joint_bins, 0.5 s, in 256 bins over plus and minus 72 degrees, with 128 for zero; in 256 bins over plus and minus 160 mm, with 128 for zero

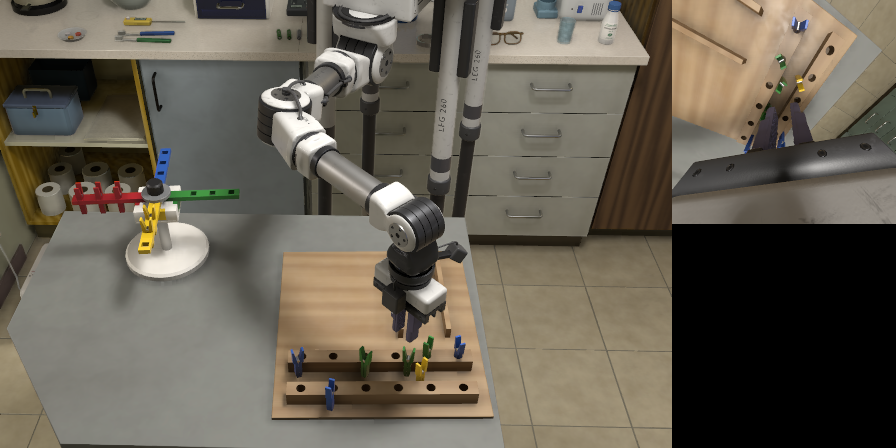R joints 4 98 -93 70 -81 91 -92, 774 322 142, -1 -1 -100, 37 93 -1, 19. Torso joints 676. Base. Camera 1532 569 1030, -69 -34 -64, -44 90 0

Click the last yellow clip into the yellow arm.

120 123 124 121 125 124 122 45 128 128 128 128
